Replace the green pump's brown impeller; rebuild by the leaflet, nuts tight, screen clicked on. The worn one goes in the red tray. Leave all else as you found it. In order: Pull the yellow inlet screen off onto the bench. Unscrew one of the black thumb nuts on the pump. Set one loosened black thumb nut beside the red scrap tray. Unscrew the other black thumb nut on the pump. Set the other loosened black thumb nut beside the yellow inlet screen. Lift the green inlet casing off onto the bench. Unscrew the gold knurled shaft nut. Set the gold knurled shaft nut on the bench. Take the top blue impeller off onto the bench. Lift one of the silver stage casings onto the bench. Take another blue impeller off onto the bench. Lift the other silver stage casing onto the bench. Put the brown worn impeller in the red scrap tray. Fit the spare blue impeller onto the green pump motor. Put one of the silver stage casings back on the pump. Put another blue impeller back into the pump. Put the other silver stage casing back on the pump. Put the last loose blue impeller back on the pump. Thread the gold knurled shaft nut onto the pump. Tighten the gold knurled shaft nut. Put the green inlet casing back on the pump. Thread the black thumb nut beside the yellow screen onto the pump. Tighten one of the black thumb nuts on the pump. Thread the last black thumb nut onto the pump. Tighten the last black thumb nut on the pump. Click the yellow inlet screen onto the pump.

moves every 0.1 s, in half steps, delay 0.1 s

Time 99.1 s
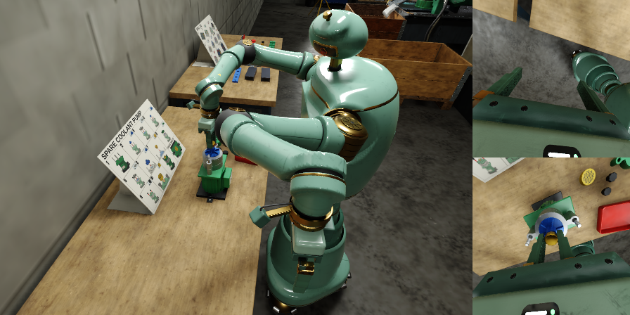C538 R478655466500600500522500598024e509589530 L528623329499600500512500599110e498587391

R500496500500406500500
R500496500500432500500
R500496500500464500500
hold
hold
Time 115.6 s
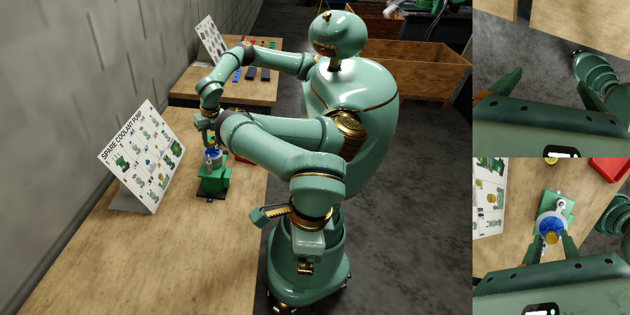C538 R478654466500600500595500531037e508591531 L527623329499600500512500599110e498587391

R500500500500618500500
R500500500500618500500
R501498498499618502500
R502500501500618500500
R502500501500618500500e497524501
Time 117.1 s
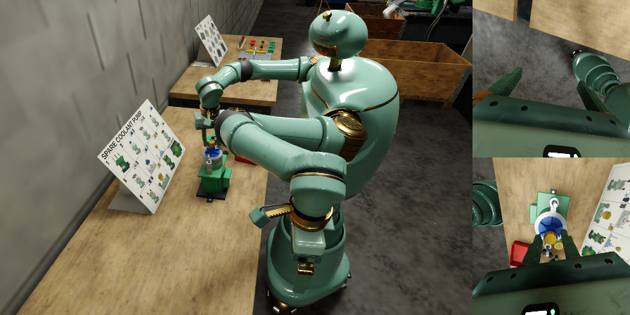C538 R478654466500600500400500491037e507608532 L528623328499600500512500599110e498587391

R500500500500616500500
R500500500500614500500
R502500501500594500500
R502500501500566500463e505534489
R502498501500536500500
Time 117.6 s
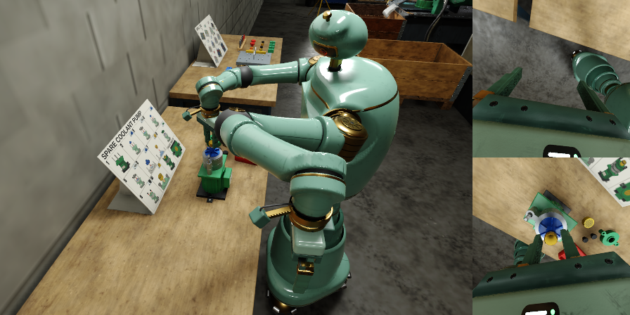C538 R478654466500600500442500581037e507614530 L527623328499600500512500599110e498587391

R500500500
hold
R500500500500492500500
R500500500500464500500
R500500500500432500500
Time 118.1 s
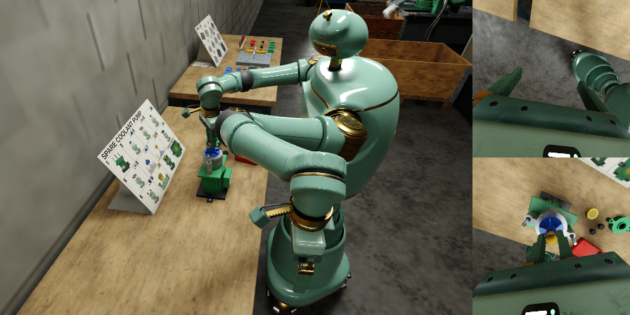C538 R478654466500600500454500589024e508618529 L528623329499600500512500599110e498587391

R500500500500406500500
R499500502500390500500
R499498502500384500500
R499498502502382501500
R499498502502382501500
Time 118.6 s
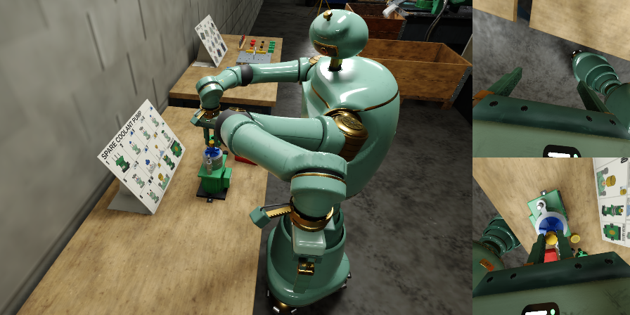C538 R478654465500600500402500521024e507611531 L528623328499600500512500599110e498587391

R499498502502382501500
R499498502502382501500
R497498501502382501500
R497498501501382503500
R497498501499380502500
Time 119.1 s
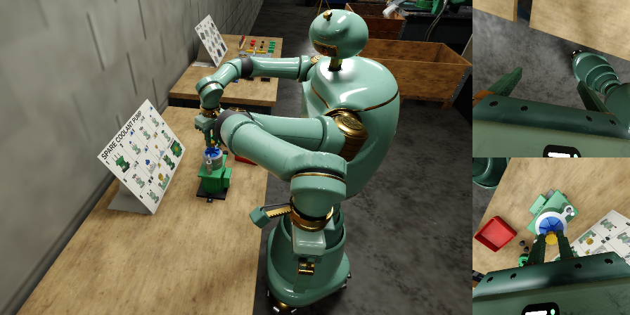C538 R479654466500600500438500421024e507603532 L528623329499600500512500599110e498587391

R498498499500380500500
R498498499501382503500
R498498499499382502500e502484501
R498498499499382502500
R498498499499382502500
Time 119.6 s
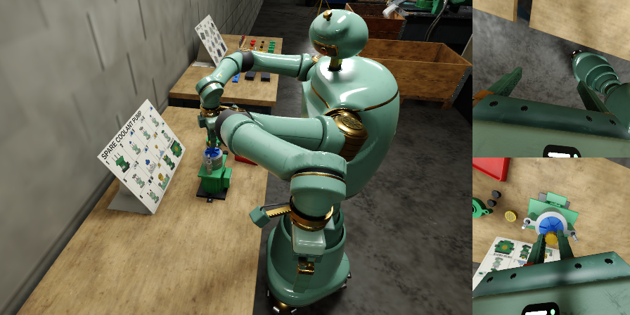C538 R479654466501600500544500410024e507597532 L528623329499600500512500599110e498587391

R498498499499380502500
R499498497499380502500
R499498497499382502500
R499498497499382502500e501492498
R501498498499382502500
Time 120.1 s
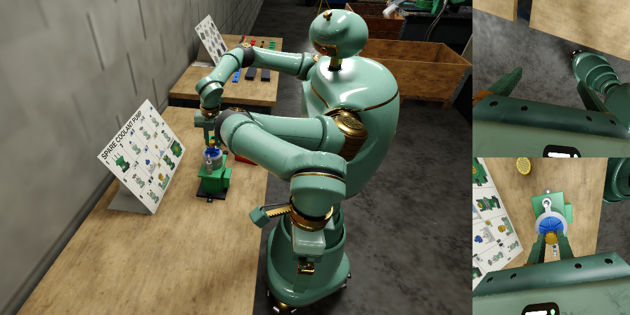C538 R478654466501600500600499501024e508592532 L528623329499600500512500599110e498587391

R501498498500382500500
R501498498500382500500
R501496498499380502500
R501494498499382502500
R501492498500382500500
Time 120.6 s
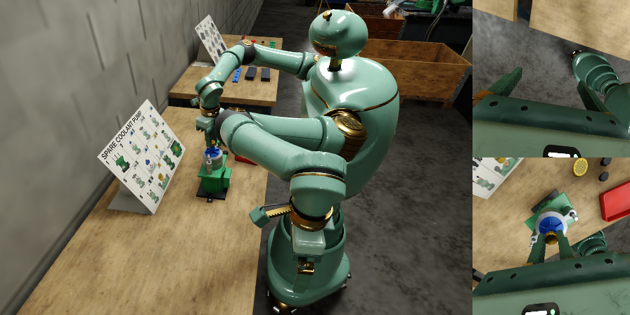C538 R478654466500600500542500591024e509589531 L527623329499600500512500599110e498587391

R501490498500386500500
R503488499499406502500
R503486499499432502500
R503486499500464500500
R502496501
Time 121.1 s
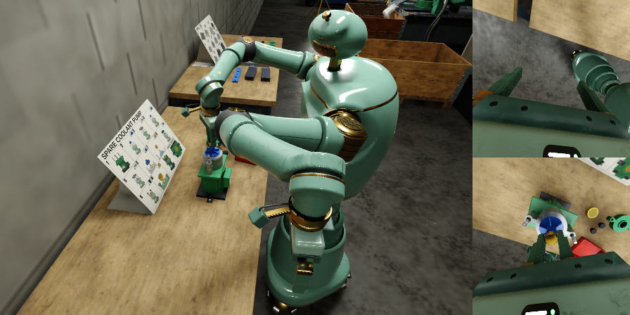C538 R478653465500600500453500588024e509586530 L527623328499600500512500599110e498587391

hold
R499500502500500500500
hold
R502496501
R503486503
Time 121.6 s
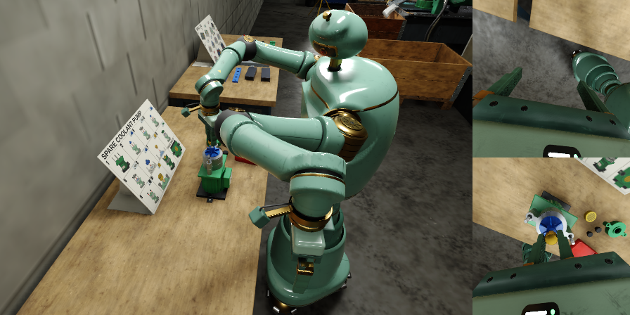C538 R478652466500600500448500586024e509586530 L527623328499600500512500599110e498587391

R504476510500504500500
R509476534500522500500
R516484559500546500500
R520494576500570500500e509502580
R519502582501588498500
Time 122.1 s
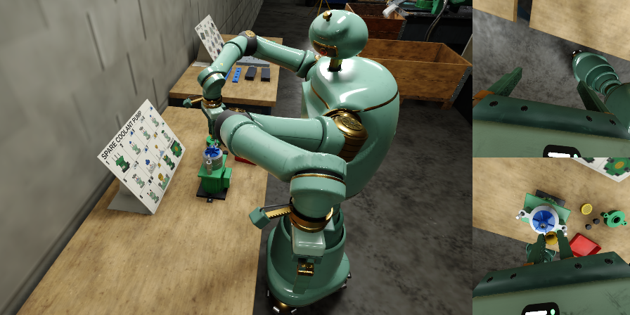C538 R480648473500600500464500593024e511582538 L528623328499600501512500599110e498587391

R519512578499598497500
R519518569501600498500
R517526562501598498500
R515532556500598500500
R513536551500598500500
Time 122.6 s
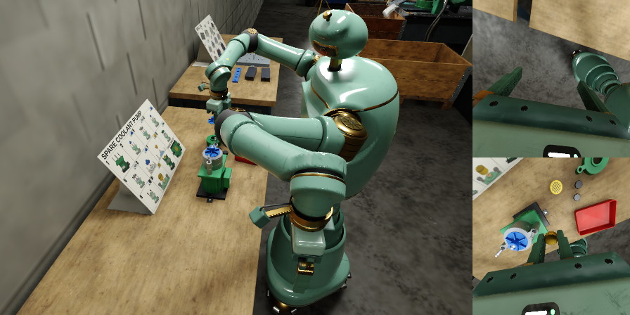C538 R485652492500600500550500586024e515587558 L528623328499600501512500599110e498587391

R512538544500596500500
R511540541500598500500
R511538541500598500500
R511538541500596500500
R511538540500596500500
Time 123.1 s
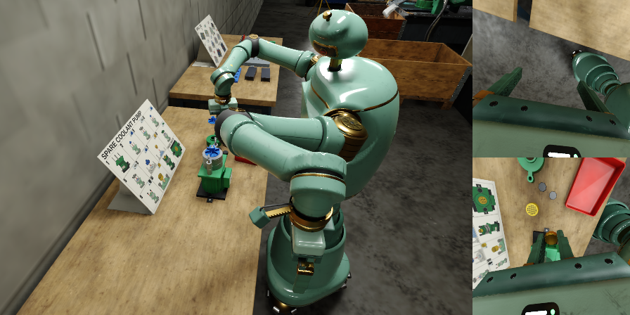C538 R488662505500600500599500511024e519596570 L527623328499600501512500599110e498587391

R511538540500598500500
R511538540500598500500
R511540541500598500500
R511540541500596500500
R512540544500596500500
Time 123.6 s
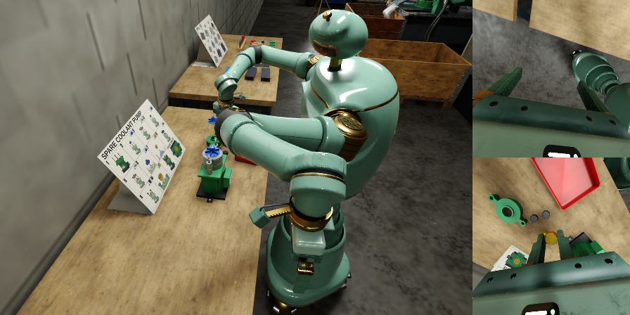C538 R491673516500600500569500427024e525607579 L528623329499600500512500599110e498587391

R512542544500598500500
R511544546500598500500
R512546549500598500500
R515548552500598500500
R515554552500596500500
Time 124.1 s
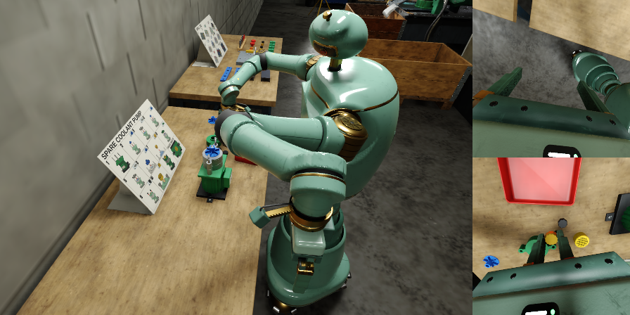C538 R493686529500600500483500401024e535618587 L527623329499600500512500599110e498587391

R512568544500592500500
R508578532502582501500
R506570518502550501500
R502552505500518500500
R500536500
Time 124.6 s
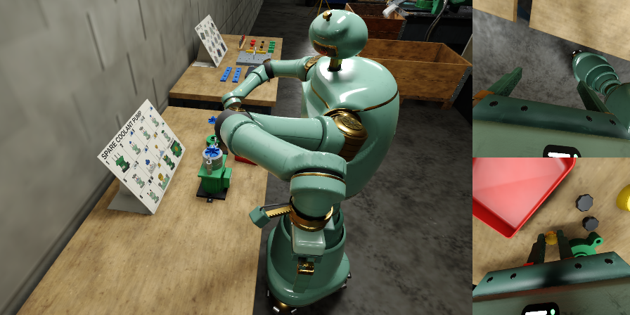C538 R496702538500600500421500438024e543629590 L528623329499600500512500599110e498587391

R501524498
hold
R500504500
R500504500500500500500
hold
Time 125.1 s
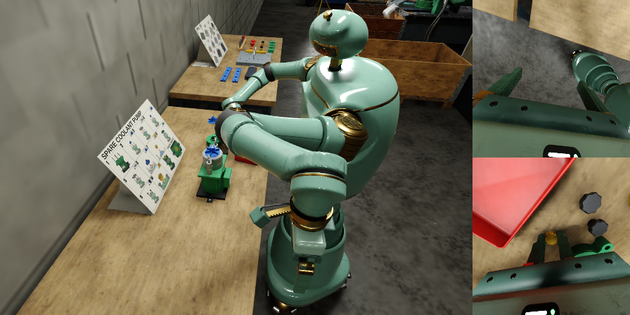C538 R496709539500600500419500441024e543632589 L528623328499600500512500599110e498587391

hold
R502500501
R502498501500500500518
hold
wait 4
R501486498
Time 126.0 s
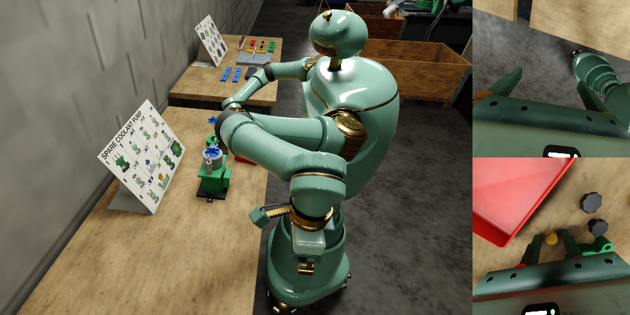C538 R496709539500600500419500441042e543632589 L528623329499600500512500599110e498587391

R501472498
R501454498500502500500
R500440496500504500500
R495432476500506500500
R490428452500512500500
